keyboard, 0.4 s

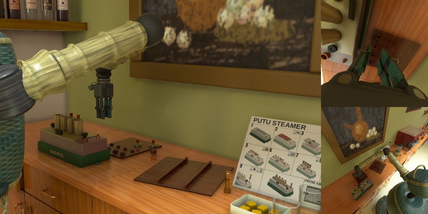R -268 352 1658, -1 100 -1, 68 1 74, 28. Base. Camera 536, 0 19 98, 100 -1 0

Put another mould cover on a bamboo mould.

> d78 f43 w33
